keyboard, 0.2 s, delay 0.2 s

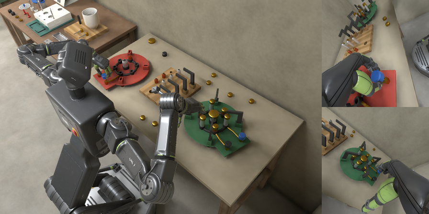R 59 928 735, 0 100 1, 73 0 69, 96, tips 15 -12 123, 21 106 124, 4 106 125, -13 107 122, -28 104 102. L -413 1158 1265, 0 100 1, -92 0 38, 25, tips 15 -28 124, 24 -67 125, 6 -68 125, -10 -42 56, -22 -42 51. Base. Camera 2082, -4 76 65, 100 6 0

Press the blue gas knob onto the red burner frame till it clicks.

L> a1 f2 w1 x15 index 0 1 -1
